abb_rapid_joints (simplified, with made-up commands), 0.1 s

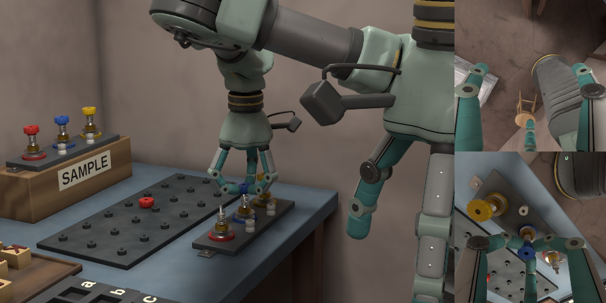R joints 115 23 94 128 59 77 -32, 137 -548 63, 0 0 -100, 74 67 0, 19, tips 0 -20 131, 10 6 131, -18 11 131. L joints 116 25 -86 98 -108 125 -58, 444 87 258, 0 0 -100, 0 -100 0, 142, tips 0 82 147, 71 -41 147, -71 -41 147. Torso joints 254. Base. Camera 826 362 468, -56 -78 -28, -81 59 -2
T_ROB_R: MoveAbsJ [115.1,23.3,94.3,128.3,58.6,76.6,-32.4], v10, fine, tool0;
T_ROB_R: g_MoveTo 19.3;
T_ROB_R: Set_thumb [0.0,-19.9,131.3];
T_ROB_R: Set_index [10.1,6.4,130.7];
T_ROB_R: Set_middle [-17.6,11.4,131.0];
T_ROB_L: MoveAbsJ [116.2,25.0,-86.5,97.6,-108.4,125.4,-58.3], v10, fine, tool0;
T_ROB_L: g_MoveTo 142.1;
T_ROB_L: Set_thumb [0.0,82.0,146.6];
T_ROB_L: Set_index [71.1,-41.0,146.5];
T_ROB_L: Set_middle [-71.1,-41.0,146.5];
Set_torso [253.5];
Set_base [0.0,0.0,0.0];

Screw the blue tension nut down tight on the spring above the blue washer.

T_ROB_R: MoveAbsJ [107.4,22.3,91.8,128.2,57.0,87.5,-1.0], v400, fine, tool0;
T_ROB_R: g_MoveTo 4.5;
T_ROB_R: Set_thumb [0.0,-6.2,122.4];
T_ROB_R: Set_index [-5.2,4.7,121.7];
T_ROB_R: Set_middle [4.0,-5.4,111.1];
Set_base [0.2,0.0,0.0];
